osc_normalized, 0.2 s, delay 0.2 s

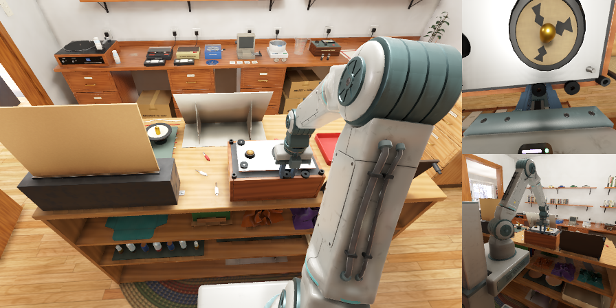R 483 -73 146, 0 0 -100, -1 -100 0, 28. Base. Head -3 45. Camera -6 148 737, 71 -4 -70, -5 -100 0

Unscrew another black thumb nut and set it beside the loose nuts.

[0.002, -0.001, 0.045, 0.000, 0.000, 0.000, 0.23, 0.000, 0.000, 0.000, 0.000, 0.000]
